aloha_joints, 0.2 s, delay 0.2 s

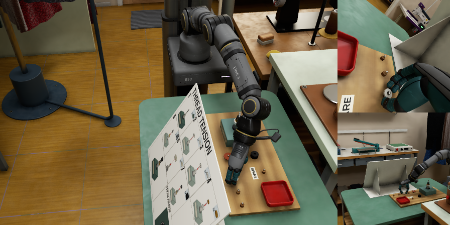R joints -6 63 5 49 -43 50 71, 691 17 29, 0 0 -100, 76 -65 0, 19, tips 13 24 104, 20 56 105, 6 55 105. Torso joints 491. Base. Camera 1277 -230 840, -74 7 -67, 11 99 -2
[-0.101, 1.101, 0.087, 0.853, -0.742, 0.865, 1.239, 0.24, 0.013, 0.024, 0.104, 0.020, 0.056, 0.105, 0.006, 0.055, 0.105, 0.491, 0.000, 0.000, 0.000]

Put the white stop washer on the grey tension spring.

[-0.101, 1.107, 0.086, 0.848, -0.743, 0.862, 1.241, 0.20, 0.013, 0.024, 0.104, 0.020, 0.053, 0.105, 0.006, 0.052, 0.105, 0.491, 0.000, 0.000, 0.000]
